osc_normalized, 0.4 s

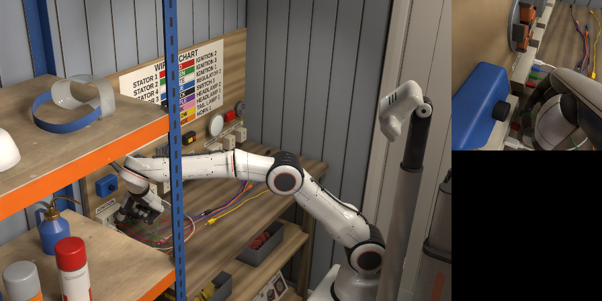R 755 290 49, 43 26 -87, -2 -96 -29, 0, tips 23 52 154, 26 80 157, 9 64 89, -14 61 80, -31 59 72. Base. Camera -291 1284 1011, 50 -74 -45, -83 -56 1

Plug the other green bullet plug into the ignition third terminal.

[0.045, 0.002, 0.002, 0.000, 0.000, 0.000, 1.00, 0.000, 0.000, 0.000, 0.000, 0.000, 0.000, 0.000, 0.000, 0.000, 0.000, 0.000, 0.000, 0.000, 0.000, 0.000, 0.000, 0.000, 0.000]
